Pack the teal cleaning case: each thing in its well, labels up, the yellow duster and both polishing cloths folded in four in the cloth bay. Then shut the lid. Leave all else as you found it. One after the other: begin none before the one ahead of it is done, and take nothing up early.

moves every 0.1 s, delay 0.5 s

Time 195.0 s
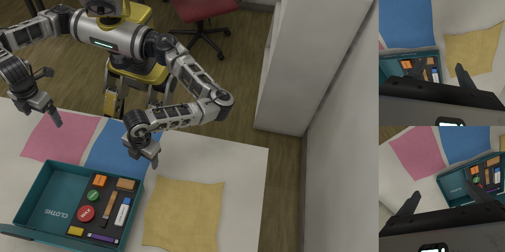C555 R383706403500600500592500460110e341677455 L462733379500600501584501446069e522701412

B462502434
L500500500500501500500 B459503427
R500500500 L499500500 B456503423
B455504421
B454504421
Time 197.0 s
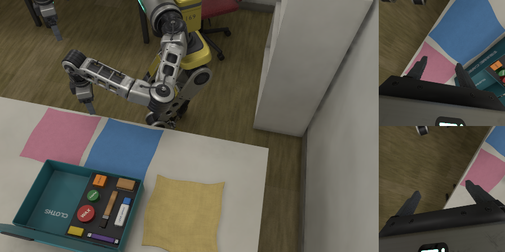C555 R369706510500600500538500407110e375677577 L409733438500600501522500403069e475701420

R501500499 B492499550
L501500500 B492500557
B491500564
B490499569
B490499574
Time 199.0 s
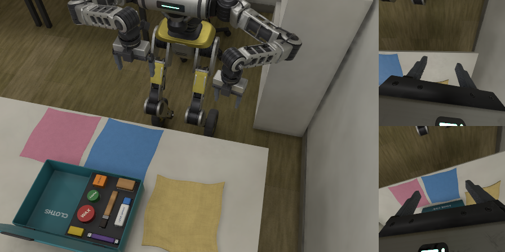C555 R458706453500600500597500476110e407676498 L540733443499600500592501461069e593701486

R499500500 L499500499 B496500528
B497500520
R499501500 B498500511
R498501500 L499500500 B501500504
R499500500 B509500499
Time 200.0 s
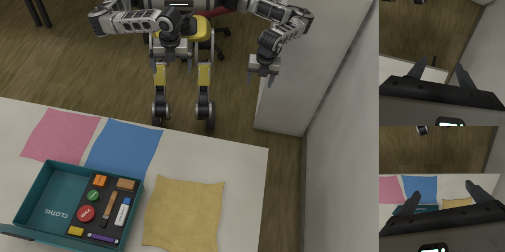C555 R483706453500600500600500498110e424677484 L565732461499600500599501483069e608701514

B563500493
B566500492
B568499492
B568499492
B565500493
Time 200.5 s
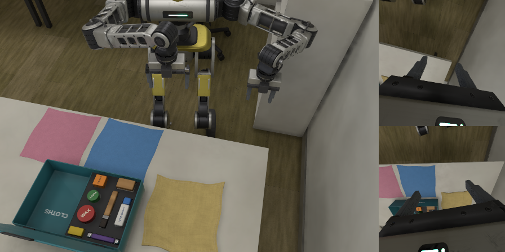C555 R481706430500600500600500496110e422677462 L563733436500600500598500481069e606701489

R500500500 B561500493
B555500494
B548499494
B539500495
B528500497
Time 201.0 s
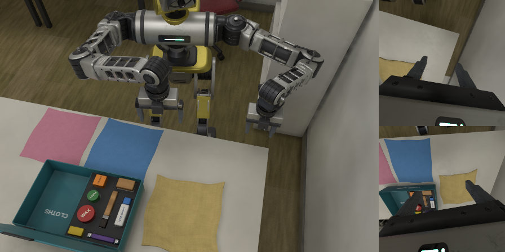C555 R476706397500600500600500494110e418677435 L558733402500600500598500478069e603701457

B517500498
hold
hold
hold
hold
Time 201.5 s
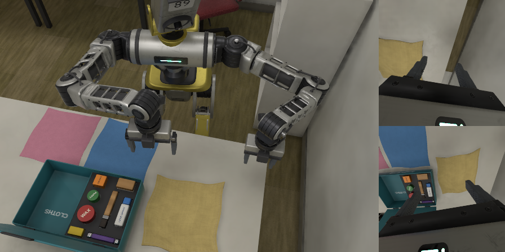C555 R472706370500600500600500492110e414677406 L554733373500600501597501476069e600701424

hold
R500502499500502500460 L499501499500502500483
R500504499500504500460e497497502 L497502498500504500500
R500508498500507500460e496494503 L495504496500506500500
R499510497500510500482e497492503 L493505495500508500500
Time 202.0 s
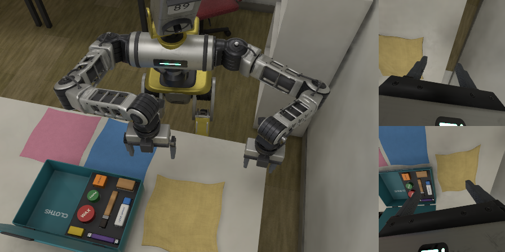C555 R471706369500600500600500491110e414677405 L553733372500600500597501476069e600701422

R500513496500513500500e497494503 L491506494500510500500
R500514495500515500500 L489507493500512500500
R499515495500515500500 L489508493500513500500
R499516495500516500500 L489509492500514500500
R499516495500516500500 L489509492500515500500
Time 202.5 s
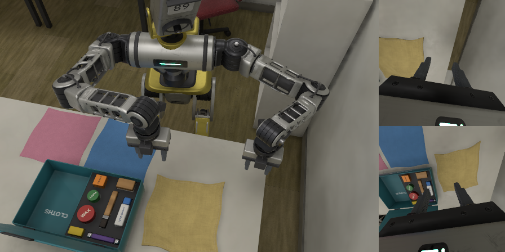C555 R471708369500600500599500484052e413675406 L552734370500600500595500470052e599701421

R500516495500516500500 L488508492500515500500
R499516495500516500500 L488508492499514500500
R499516495500516500500 L488508492499514500500
R499516495500515500500 L488509492500514500500
R500516495500515500500 L488509492500514500500
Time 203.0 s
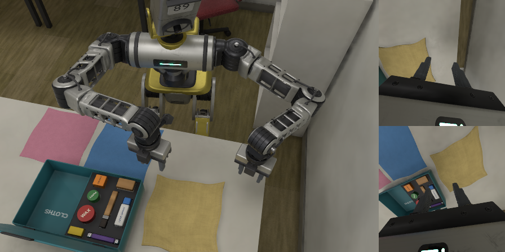C555 R471717366500600500589500455052e412676405 L546738366500600501584501446052e594703416

R500516495500516500500 L488508492500514500500
R500516495500516500500 L488508492500514500500
R499516495500516500500 L489508491500514500500
R499516495499516500500 L489509491499514500500
R499516495499516500500 L488508492499514500500
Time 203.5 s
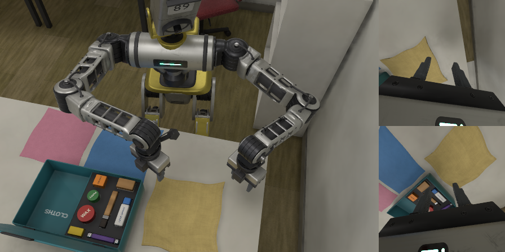C555 R470724363500600500574501433052e412679405 L540742362500600501569500428052e590705412

R500516495500516499500 L488508493500514500500
R499516495500516500500 L488508492500514500500
R499516495500516500500 L489509492500515500500
R500516496500515500500 L488509492500515500500
R500516495500515500500 L488509492500514500500
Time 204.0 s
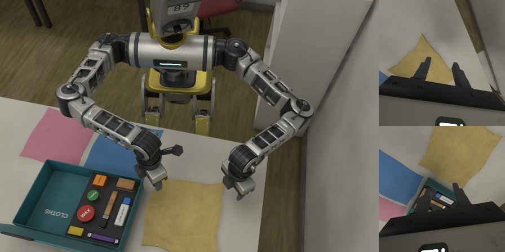C555 R470734361500600500549500413052e413684404 L533747357500600500545500411052e584707407

R500516495500516500500 L488508492499514500500
R499517495500516500500 L488508492499514500500
R499519495500516500500 L488510492500514500500e489500494
R499523495499515500500 L487514492500514500500e488501494
R499531496500513500500 L486521493500513501500
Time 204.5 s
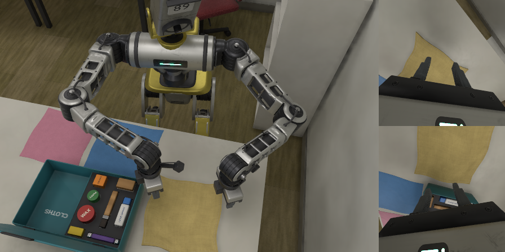C555 R470742358500600500525500403052e413687403 L527751354500600501522501403052e579708403

R500537497500511500500 L485528495500511500500
R500540498500507500500 L487531497500507500500
R500538499499503500500 L489529499499504500500
R500532499 L493526501499502500500
R500526500 L494521501
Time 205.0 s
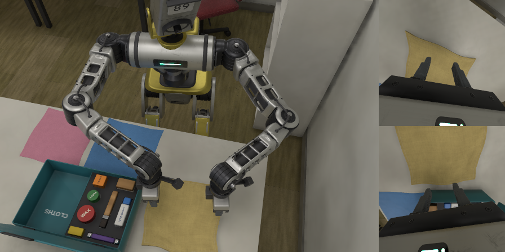C555 R470752356500600500496500400052e415692402 L521757349500600500497500400052e573709400

R500518500 L496515501
R500513500 L497510501
hold
R500502500 L500501500
L500500500
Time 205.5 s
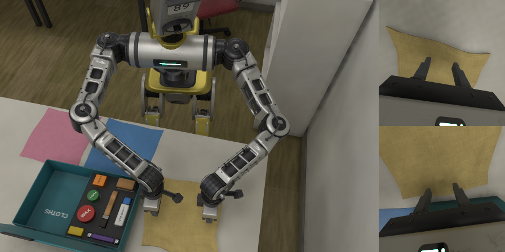C555 R470773355500600500487500401052e417703402 L515773349500600500487500401052e566717399

hold
L500501500
R500503501 L500503500
R500505501 L500505500
R500507501501501500500 L500506500
R500506500 L500506501
R500505500 L500505501
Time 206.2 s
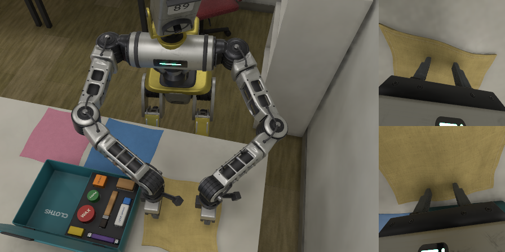C555 R470776355500600500487500401052e417705402 L514776349500600500487500401052e566718399

R500503500 L500504500
R500502500 L500503500
R500503500 L500503500501500501500
hold
L500502500500500500500
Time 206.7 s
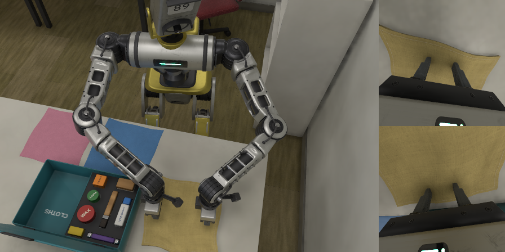C555 R469779355500600500486500401052e418707402 L514779349500600500487500401052e566719399

hold
hold
R500502500500500500495 L500502500500500500495
hold
R500502500500500500495 L500503500500500500495
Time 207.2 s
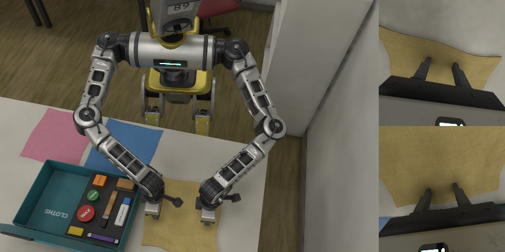C555 R470779355500600500486500401052e418707402 L514779349499600500487500401052e565720400

hold
R500502500500500500495 L501502500501500500495
hold
R500502500501500500495 L500502500500500500495
hold
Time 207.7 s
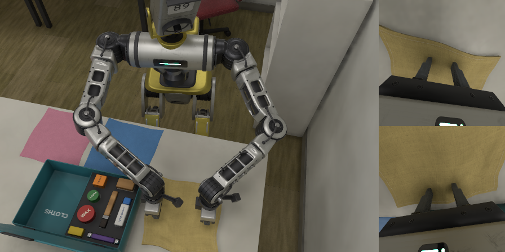C555 R470779355500600500486500401042e418707402 L514779349500600500487500401042e566720400

R500502500500500500495 L500503500500499500495
hold
R500502500500500500495 L500502500500500500495
hold
R500502500500500500495 L501502500500500500495
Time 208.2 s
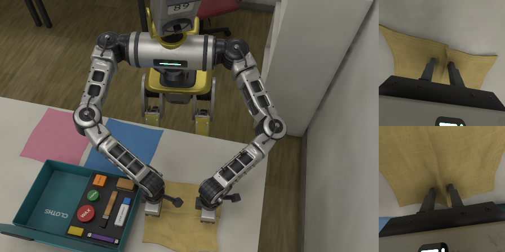C555 R470779355500600500486500401032e418707402 L514779349499600500486500401033e565720400

hold
R500502500500500500495 L501503500501500500495
hold
R500502500501500500496 L500502500500500499495
hold
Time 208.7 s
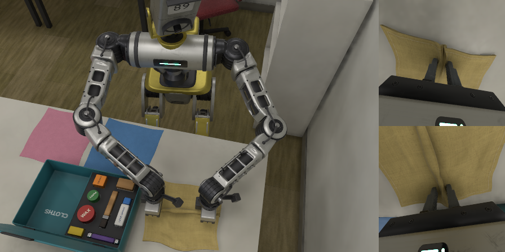C555 R470779355500600500486500401018e418707402 L514779349499600500487500401018e566720400

R500503500500500500497 L500503501500500500497
hold
hold
L501503500
R499503501500500500497 L501503500501500500497
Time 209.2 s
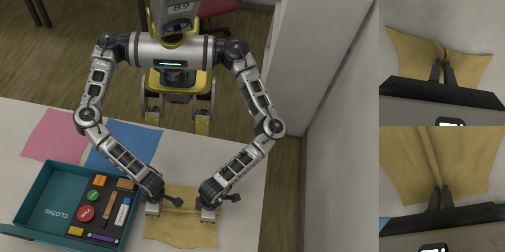C555 R470779355500600500486500401009e418707402 L514779349500600500487500401010e565720399

L501503500501500500504
R499503500501500500500
L501503500500500499500
hold
R499503500500500500504
hold
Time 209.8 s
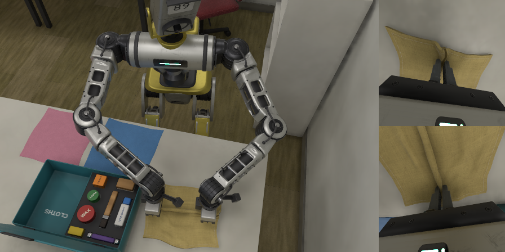C555 R470779355500600500486500401005e418707402 L514779349499600500487500401007e566720400

hold
hold
hold
hold
hold
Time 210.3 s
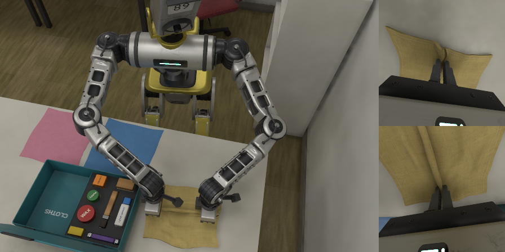C555 R470779355501600500487500401005e417707402 L514779349500600500487500401008e565720400

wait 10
R499500500 L501499500
R499496500 L501496500
R499492500 L500492500
R499489500 L500489500
R500487500500500501500 L500487500
R500486500 L501485500
R500484500 L501484500
R499483500 L500483500e502490498
R500484500 L500484500e502489498
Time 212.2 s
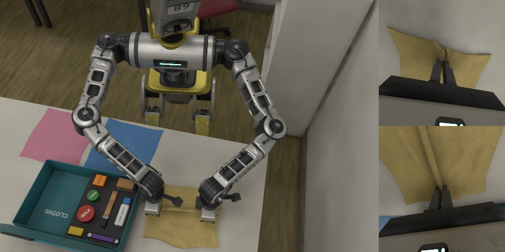C555 R470777355501600500487500401005e417705402 L514777349500600500487500401008e566718399

R500484500 L500484500
R500484500 L500484500
R499484500 L500483500
R500484500 L500484500
R500483500 L501484500
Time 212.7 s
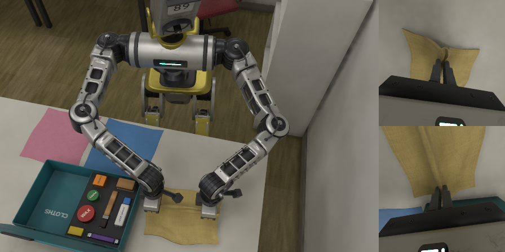C555 R470770355500600500487500401005e416702402 L514770349500600500487500401008e567715399

R500484500 L501484500
R500484499 L500484500
R500484500 L500484500
R500484500 L500484500
R500485500500500501500 L500485500
